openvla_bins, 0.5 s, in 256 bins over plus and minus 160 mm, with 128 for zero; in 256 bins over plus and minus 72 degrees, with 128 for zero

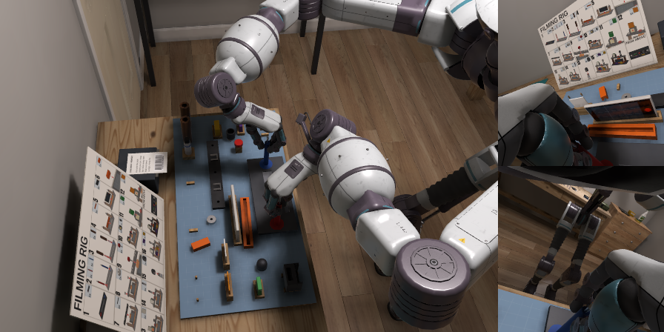R 48 -62 1375, 7 61 79, 99 8 -15, 7, tips 21 45 153, 34 72 155, 9 73 154. L 79 100 1249, -7 65 75, 76 -45 46, 4, tips 22 -45 153, 34 -67 154, 9 -71 154. Base. Camera 1167, 1 -61 -79

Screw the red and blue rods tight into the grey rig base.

129 126 130 127 183 201 0 129 135 126 128 125 127 128 125 127 129 130 126 127 183 200 0 128 126 127 127 129 128 128 129 128 128 128 128
